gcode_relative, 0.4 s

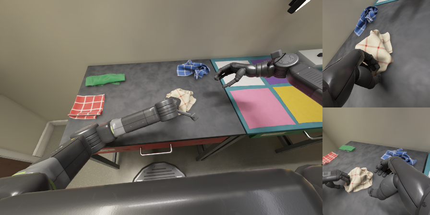R 465 -329 994, -23 73 -64, 95 31 1, 47, tips 15 16 124, 21 77 125, 4 78 126, -12 78 121, -27 80 109. L 393 -107 854, 4 -2 -100, -92 40 -4, 14, tips 16 -36 122, 21 -64 124, 4 -66 124, -13 -64 122, -28 -67 110. Base. Head -5 56. Camera 70 -9 1410, 54 -5 -84, -9 -100 0

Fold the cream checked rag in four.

T1 G91 G1 X0.0 Y0.0 Z0.0 A0.0 B0.0 C0.0 S46.4
T2 G91 G1 X3.7 Y-1.5 Z0.6 A0.0 B-0.4 C0.0 S5.5
T2 M100 (thumb) 0.0 -3.1 -0.5
T2 M100 (index) 0.0 3.3 -0.8
T2 M100 (middle) 0.0 4.2 -0.4
T2 M100 (ring) 0.0 3.3 0.0
T2 M100 (little) -0.1 2.8 0.0
